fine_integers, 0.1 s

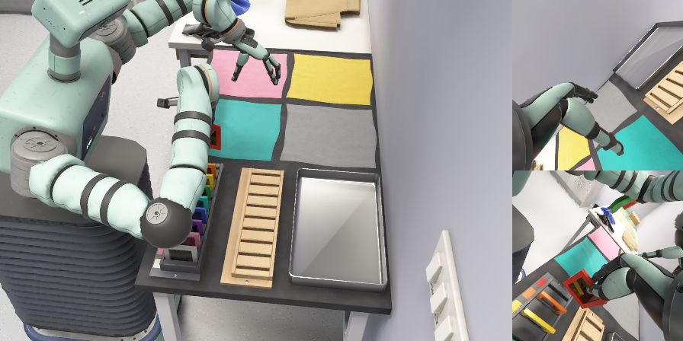R 399 15 184, 0 -1 -100, 0 100 -1, 0, tips 14 33 104, 18 46 105, 3 44 105. L 500 137 233, 0 0 -100, -100 0 0, 81, tips 13 10 103, 18 -89 104, 3 -90 105. Base. Camera 628 -935 973, -8 71 -70, 99 11 0
39898,1468,18375,32,-31391,145,0,1416,3318,10429,1755,4600,10521,278,4397,10526,49988,13718,23254,22217,-22190,-25,8060,1270,1032,10331,1784,-8905,10426,343,-8954,10524,0,0,0

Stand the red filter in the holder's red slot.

38569,2737,16443,43,-31365,83,46,1668,6310,8742,1608,2508,9367,409,3374,9957,49990,13741,23245,22222,-22197,-31,8060,1270,1033,10331,1784,-8905,10426,343,-8954,10524,18,0,2
